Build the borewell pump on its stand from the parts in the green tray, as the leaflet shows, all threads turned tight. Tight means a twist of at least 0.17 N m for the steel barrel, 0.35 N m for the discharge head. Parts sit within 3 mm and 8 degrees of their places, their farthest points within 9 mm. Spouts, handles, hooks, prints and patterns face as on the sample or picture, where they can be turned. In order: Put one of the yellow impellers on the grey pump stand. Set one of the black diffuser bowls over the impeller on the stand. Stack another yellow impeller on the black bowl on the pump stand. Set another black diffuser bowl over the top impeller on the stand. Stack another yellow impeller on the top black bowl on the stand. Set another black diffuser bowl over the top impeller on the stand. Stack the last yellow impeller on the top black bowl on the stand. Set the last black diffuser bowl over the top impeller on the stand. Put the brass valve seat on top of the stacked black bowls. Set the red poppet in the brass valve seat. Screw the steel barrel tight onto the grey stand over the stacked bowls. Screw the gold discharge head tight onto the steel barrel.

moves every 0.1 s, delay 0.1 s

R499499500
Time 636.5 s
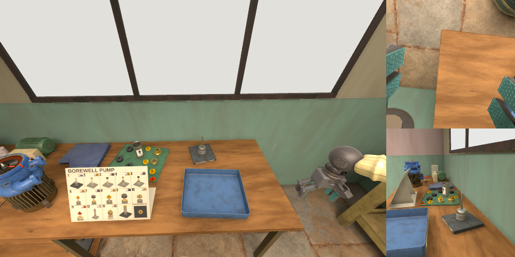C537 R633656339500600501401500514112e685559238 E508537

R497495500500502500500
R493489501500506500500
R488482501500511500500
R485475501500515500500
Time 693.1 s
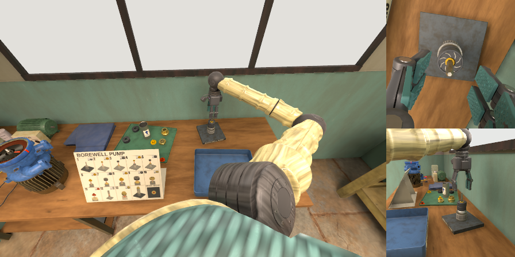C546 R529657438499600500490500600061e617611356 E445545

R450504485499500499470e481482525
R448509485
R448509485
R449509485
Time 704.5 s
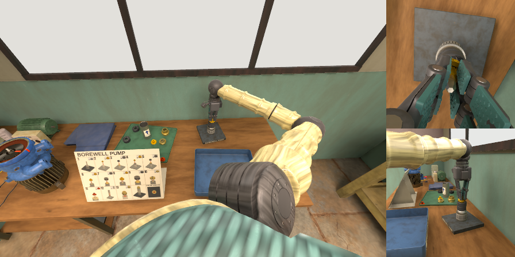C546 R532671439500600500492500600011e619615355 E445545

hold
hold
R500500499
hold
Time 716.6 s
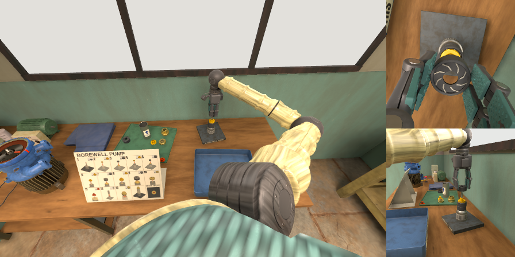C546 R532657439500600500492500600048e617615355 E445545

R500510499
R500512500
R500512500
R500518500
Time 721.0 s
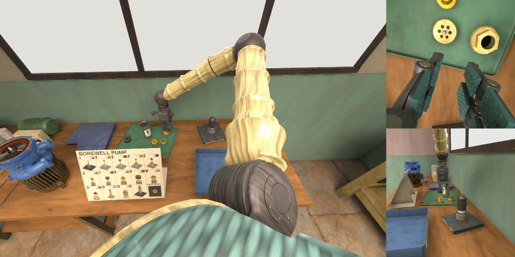C546 R455677424501600500521500598031e550549401 E445545

R455520495
R462523495500501502500
R470525494500501501500
R482524495501501501500
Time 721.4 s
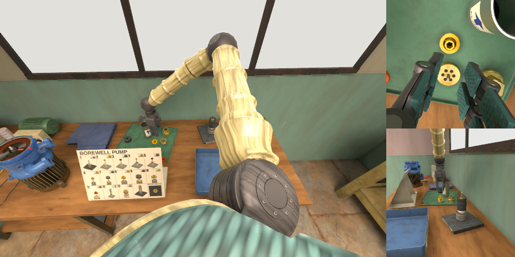C546 R436686421501600499523500597031e526551403 E445545

R492521498
R499513501
R501505501
hold
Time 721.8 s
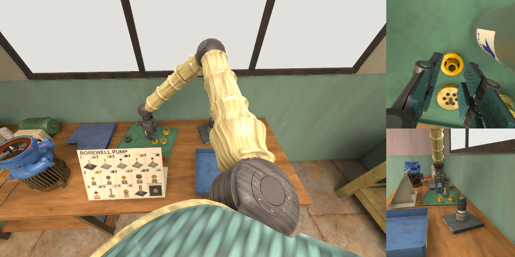C546 R431694420500600500523500597031e518555404 E445545

R500498499500500500500
hold
R500501500500500500497
R499510500500503500500
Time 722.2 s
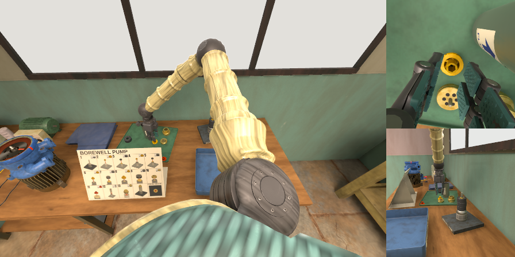C546 R431694421500600500523500597031e518555404 E445545

R499518500500505500500
R499519500500504500500
R500514499
R500507499
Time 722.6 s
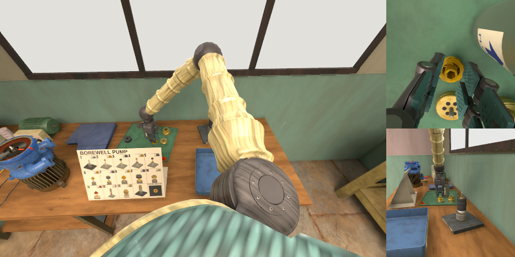C546 R431701421500600500528500596028e515559404 E445545

hold
hold
R500499500500500500482
R500499500
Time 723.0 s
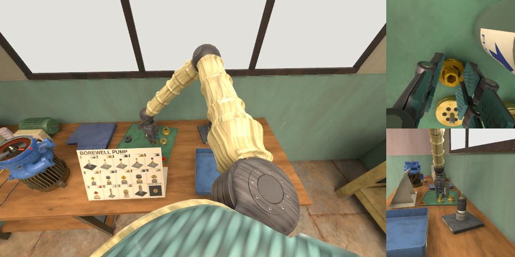C546 R431703421500600500529500596028e514560404 E445545

hold
hold
R500499499501500500497
hold
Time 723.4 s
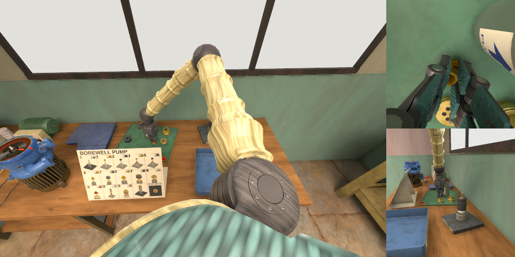C546 R431703421500600499529501596011e514560404 E445545

hold
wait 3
R500499499
R500498499
hold
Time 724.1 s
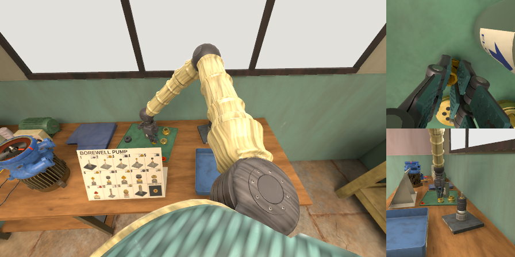C546 R431703421500600500529500596011e514559404 E445545

hold
hold
R500488500
R501474500
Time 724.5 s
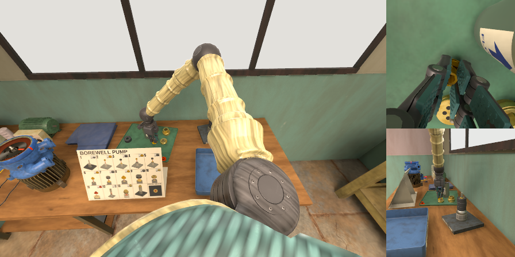C546 R431702421500600500529500596011e514559404 E445545

R505460500
R512454501
R525461504499501500500
R540470508499502499500
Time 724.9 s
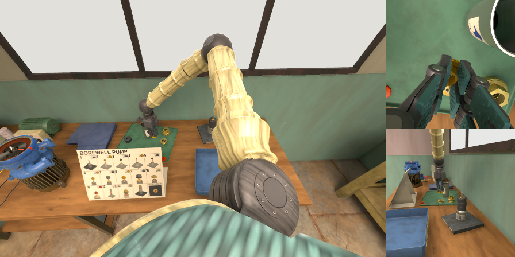C546 R435685422499600501529500596011e524551404 E445545

R548477510500503499500
R550479510500503500500
R551480509499503500500
R550481509499504499500
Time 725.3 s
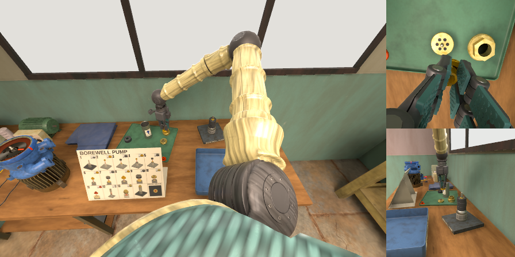C546 R456674426499600500533500594011e549549401 E445545

R547483509500506499500
R544485509500507499500e559529484
R540487508500506499500
R533489506500505499500
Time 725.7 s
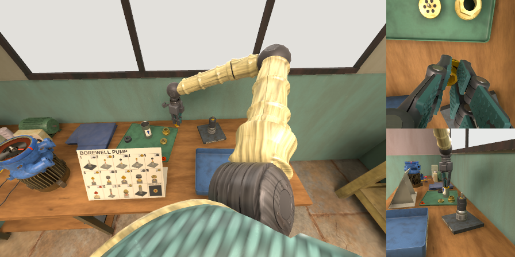C546 R476667431499600500541500591011e577558395 E445545

R529490505500505499500
R528491505500504499500e537558481
R531490505500504499500e531556478
R535488506500506498500e529548476
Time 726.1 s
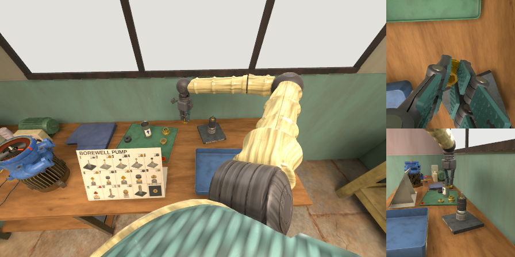C546 R489662433499600500547501588011e596581386 E445545

R538486507500506499500e526542475
R545485508500507499500
R549483508500508499500
R550482508501508498500
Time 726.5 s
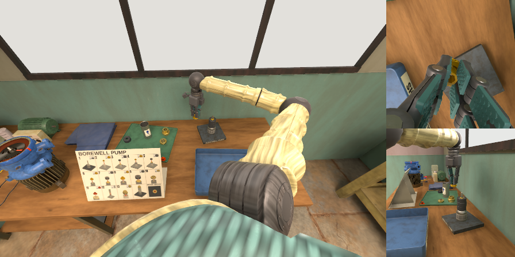C546 R507656436499600499556501583011e607601373 E445545

R549483508501507498500
R547486508500507499500
R540494506500507499500
R525507502
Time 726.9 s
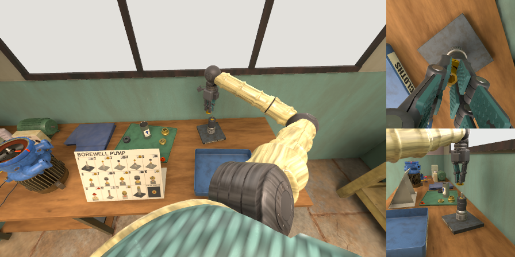C546 R527650439498600500565501576011e614614360 E445545

R511514500
R502512499
R499507498
R499503497
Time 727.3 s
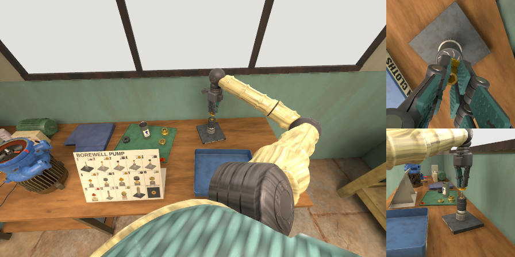C546 R532655438499600500566501575011e616617354 E445545

R499501497
R498500498
hold
hold
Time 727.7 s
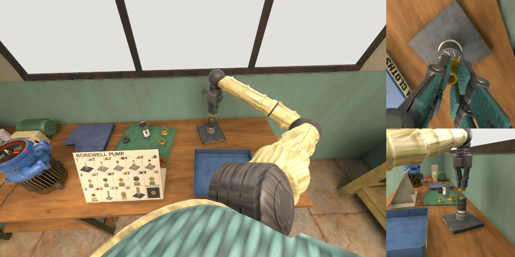C546 R531656438500600500566500575011e616617354 E445545

hold
R499500499500501500500
R499501499
R499505499
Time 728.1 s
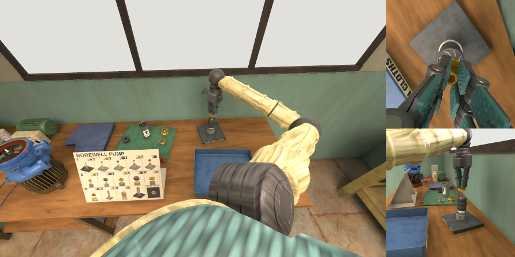C546 R531656438500600500567500574011e616617354 E445545

R499510499e498504500
R500512499e498505499
R500512499e499503499
R500514500e499502500
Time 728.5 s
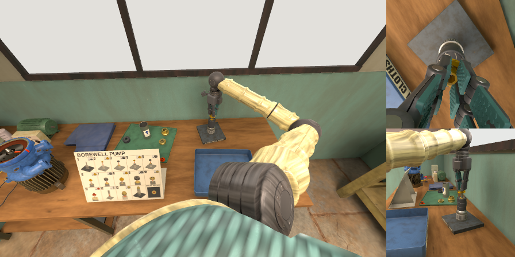C546 R532660439500600500567500574011e617618355 E445545

R499516499e499503500
R499514499e499503500
R499511499e499502500
Re499502500
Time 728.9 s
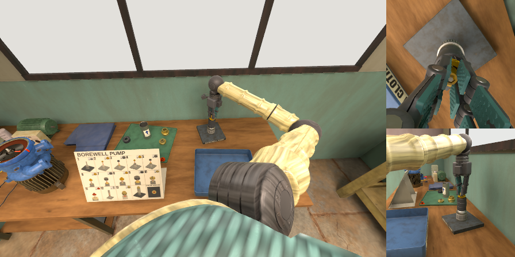C546 R532666439500600500567500574011e617618354 E445545

R499502499
hold
hold
R500500499
hold
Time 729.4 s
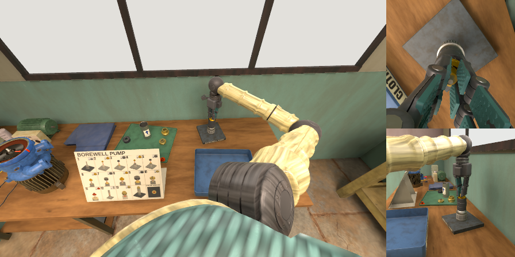C546 R532666439500600500567500574011e617619354 E445545

hold
hold
R499500499500500500516
hold
hold
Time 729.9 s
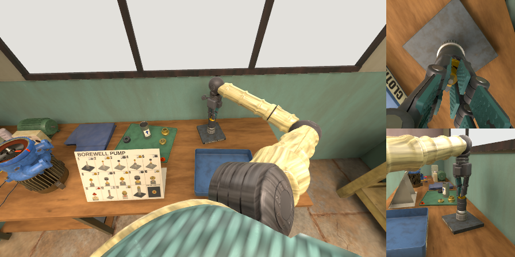C546 R532666440500600500567500574011e617619355 E445545

hold
R499497499
R499486499
R496475498500500500537
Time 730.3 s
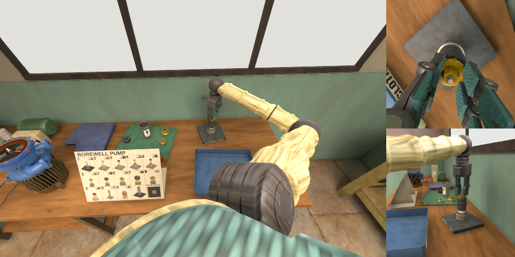C546 R532666440500600500567500574027e617619355 E445545

R485468497
R471471496
R457486494
R448499492
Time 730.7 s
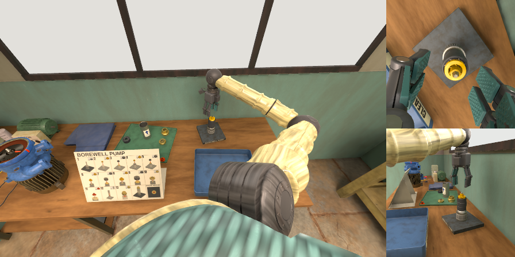C546 R525654438499600500567500574064e614614359 E445545

R446504492
R446504492500500500500
R446504493
R449504493e469450530
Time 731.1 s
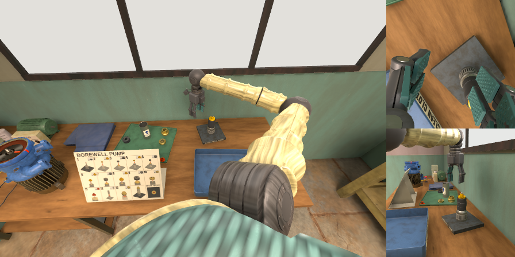C546 R502655435501600500567500574064e604598372 E445545

R455504494
R461503495
R463503495e462443519
R460504496e455447518
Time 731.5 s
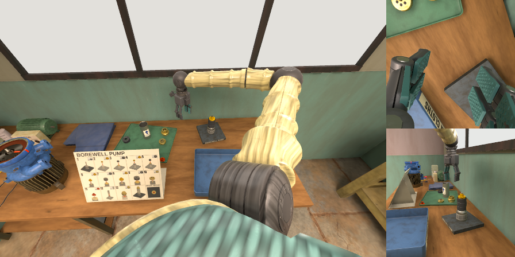C546 R482656432501600500567499575064e589572385 E445545

R458503497e452460516
R454506495e448471515
R449505495
R447506495500501501500
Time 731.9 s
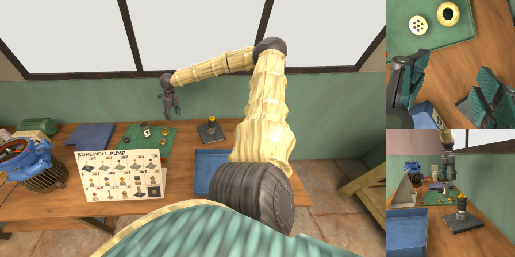C546 R464658431501600500567499575064e566550394 E445545

R446507496
R447508496
R449507497
R449507498
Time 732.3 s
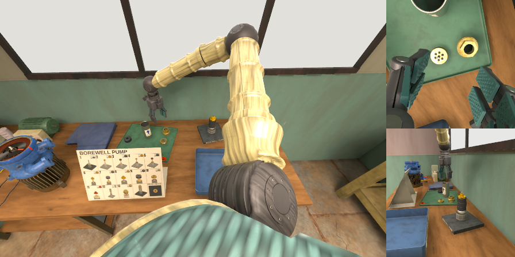C545 R442659431501600500567499574064e542543401 E445545

R449508498
R446506495
R444504493
R445504492
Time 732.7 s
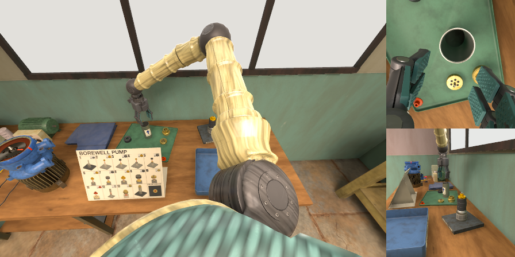C546 R418663428501600499567500574064e517543400 E445545

R445505493
R446507495
R449510496
R460516496
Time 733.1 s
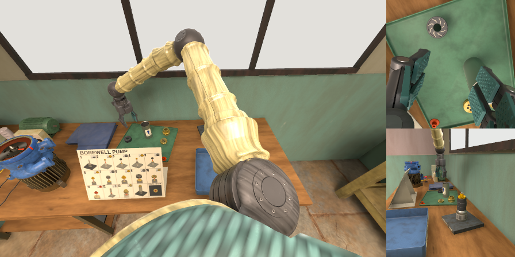C546 R395665426501600499567500574064e494547398 E445545

R474524497
R488531499
R497535501
R500536501
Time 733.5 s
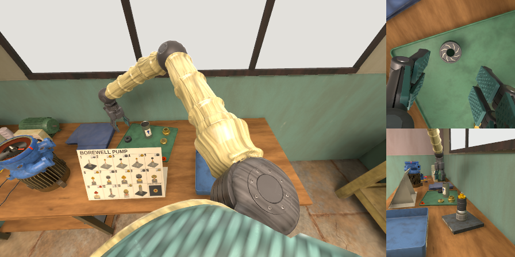C545 R382675425501600499567500574064e481556395 E445545

R500535500
R500530499
R501526499
R501516500
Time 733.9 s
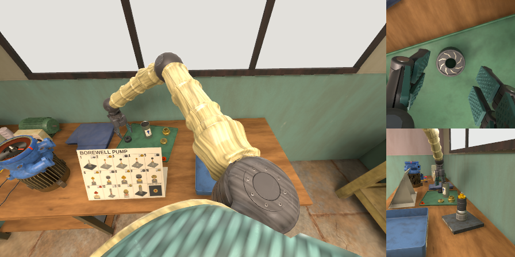C546 R382690425500600499567500574064e477565395 E445545

hold
hold
R500499499
R500500499501499500497
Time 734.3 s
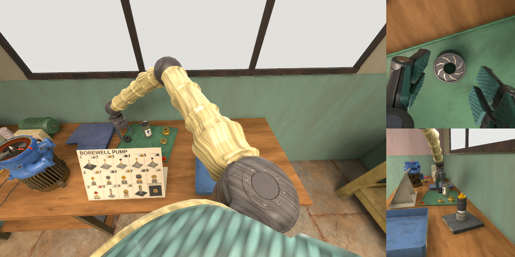C546 R382695425500600499567500574064e476568394 E445545

R499508499
R499517498500500500500
R499519498
R499514499
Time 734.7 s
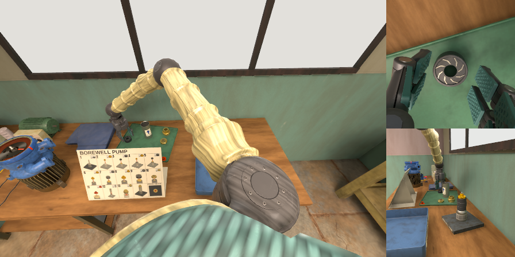C546 R382699424500600500567500575061e475571394 E445545

R501507499
hold
R500499500
R499500500500500500483
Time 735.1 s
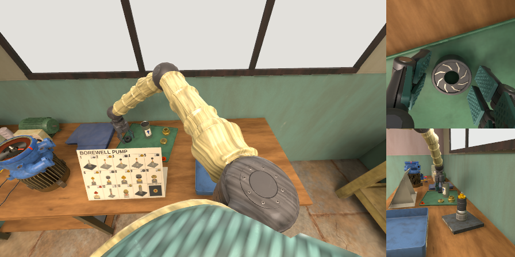C546 R382703424500600500567500575061e474573394 E445545

hold
R500499499
hold
hold
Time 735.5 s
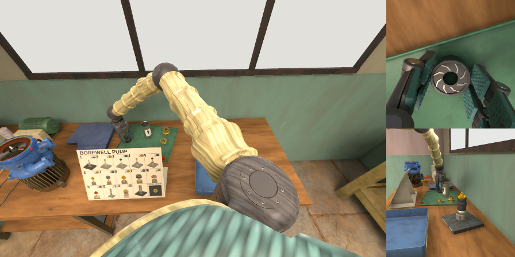C546 R382703424500600500567500575048e474574393 E445545

hold
R500488500
R500475500
R500462500
R500454499
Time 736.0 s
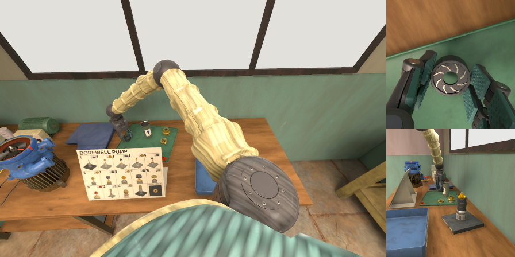C546 R382697424500600500567500575048e475570394 E445545

R499448499e509467501
R502448499
R508450500
R518456502
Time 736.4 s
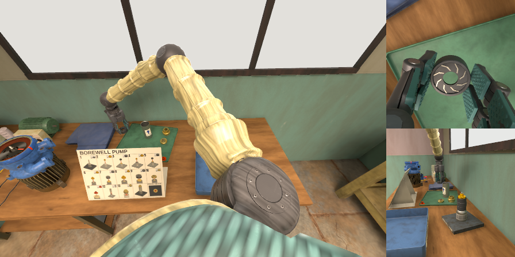C546 R382676424500600500567500575048e481556395 E445545

R533470504
R545485505
R551493505
R551494505
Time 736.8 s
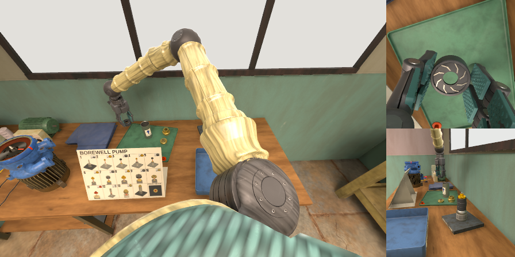C546 R396662426500600500567500575048e497545398 E445545

R552494505500501499500
R552494505
R552494505
R552495506
